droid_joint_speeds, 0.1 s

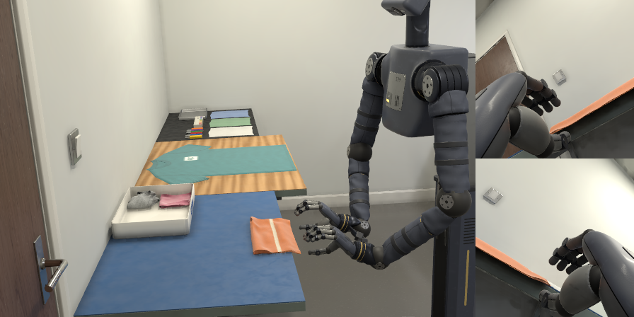R joints 11 13 -84 58 -97 -97 134, 424 -84 4, 97 -10 -24, 24 -3 97, 38, tips 15 20 124, 21 74 125, 4 73 125, -12 74 121, -28 76 109. L joints 0 19 -53 62 -131 -73 153, 449 124 4, 96 -14 -25, -24 3 -97, 38, tips 15 -20 124, 21 -73 125, 4 -73 125, -13 -74 121, -28 -76 109. Torso joints 791. Base. Camera 888 1752 748, -13 -96 -26, -99 15 -6

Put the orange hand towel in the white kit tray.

[0.00, 0.00, 0.00, 0.00, 0.00, 0.00, 0.00, 0.60, 0.000, 0.000, 0.000, 0.000, 0.000, 0.000, 0.000, 0.000, 0.000, 0.000, 0.000, 0.000, 0.000, 0.000, 0.000, 0.02, -0.02, -0.02, -0.05, -0.02, -0.04, 0.04, 0.60, 0.000, 0.000, 0.000, 0.000, 0.000, 0.000, 0.000, 0.000, 0.000, 0.000, 0.000, 0.000, 0.000, 0.000, 0.000, 0.000, 0.000, 0.000, 0.00]
